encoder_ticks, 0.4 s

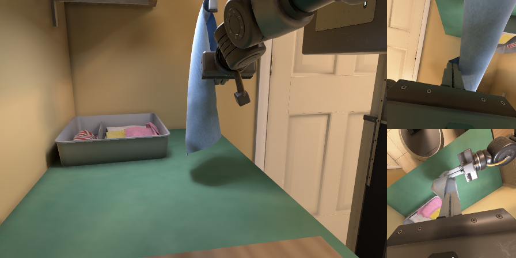R joints 131 16 -105 112 -58 31 -150, 449 -44 430, 4 20 -98, 29 94 20, 2. L joints 75 37 -98 115 -16 9 66, 435 -18 255, -8 -92 -37, 100 -9 0, 2. Torso joints 787. Base. Camera 617 674 301, -16 -96 -24, -99 16 0
3533,2229,850,3320,1383,2397,347,2,2900,2468,937,3354,1862,2151,2803,2,787,0,0,2048

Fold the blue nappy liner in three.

3534,2229,850,3320,1383,2398,346,0,2900,2468,937,3354,1862,2151,2803,0,787,0,0,2048
